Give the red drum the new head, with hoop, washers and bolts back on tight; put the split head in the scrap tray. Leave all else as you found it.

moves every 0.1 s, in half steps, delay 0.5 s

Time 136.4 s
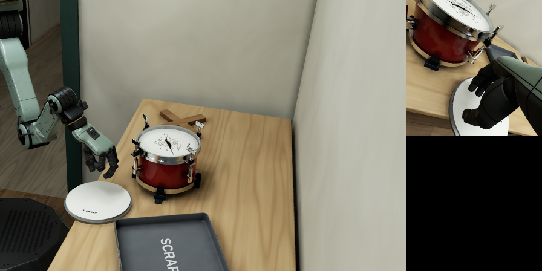C530 R435747612500600500591500459040t519527649i531585650m508586650r486549579e368749668

R516470527497498492500t500505500i500495500m500495500
R525454540496498490500
R529444550495498487500t500504500i500495500m500495500
R531442552494498486500t500504499i500498499m500498499
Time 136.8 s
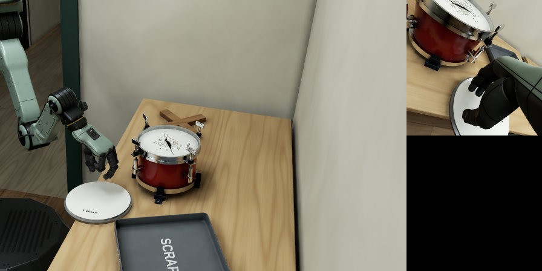C530 R435747612500600500591500459040t519527649i531586650m508586650r486549579e368750667

R531444549494498486500t501512497i499494499m499494498r500500497
R529444547494496486500t500501500i500499500m500499500r500500501
R529444547494496486500t500504500i500498500m500497500r500500499
R531446549497498486500t499494502i501502501m500502501r500500502
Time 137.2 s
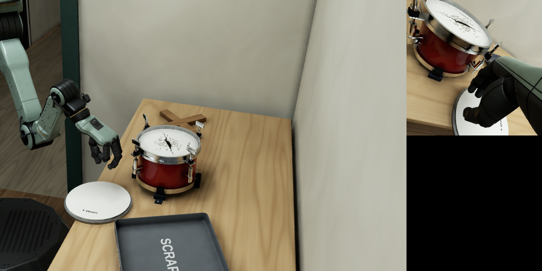C530 R440739619506600497592493461031t520531649i531581650m508582650r486549579e370750669

R531446549497498486500
R529446547494498486500
R526450545495498487500i500501500
R521460536497498489500
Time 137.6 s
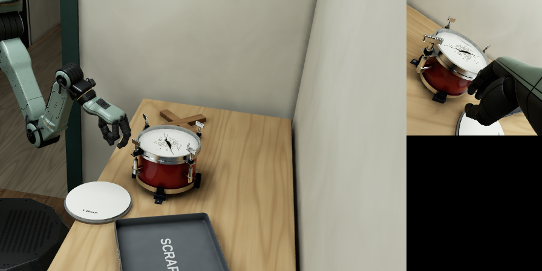C530 R447727629517598492591481463021t520537647i530577649m508578649r486548579e375749671

R516470524498498493500
R509484511498498496500
hold
hold
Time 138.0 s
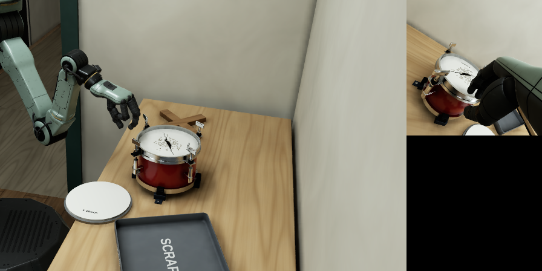C530 R454714640527596489589470465026t519533649i531579650m508579649r486549580e381747673

hold
R500508500500500494500
R500516500495500487500
R500522500493500482500
